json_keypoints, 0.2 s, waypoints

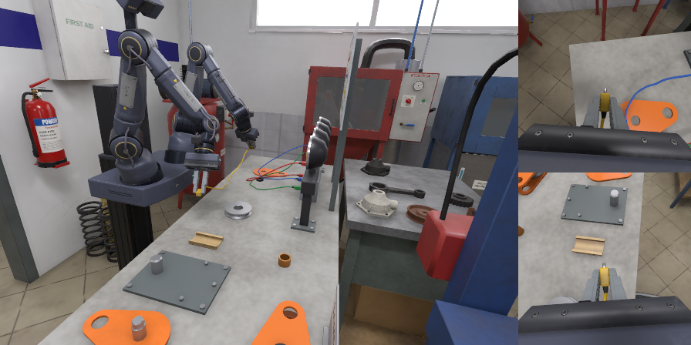R 389 -270 121, 13 -55 -82, -97 -23 0, 15. L 381 322 123, 14 56 -82, 97 -24 0, 15. Base. Camera 781 -969 490, -25 90 -36, 96 28 4
{"right": {"points": [373.7, -204.1, 220.2, 406.0, -266.4, 121.4, 372.3, -274.4, 121.5]}, "left": {"points": [364.6, 254.7, 220.9, 397.7, 317.3, 122.5, 364.0, 325.7, 122.6]}, "base": [0.0, 0.0, 0.000]}

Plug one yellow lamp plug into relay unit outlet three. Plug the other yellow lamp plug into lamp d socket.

{"right": {"points": [389.2, -191.6, 246.8, 424.5, -252.0, 148.7, 405.9, -259.4, 148.7]}, "left": {"points": [379.0, 241.1, 248.3, 414.2, 300.9, 149.9, 395.7, 308.6, 150.0]}, "base": [-0.1, -0.1, 0.000]}
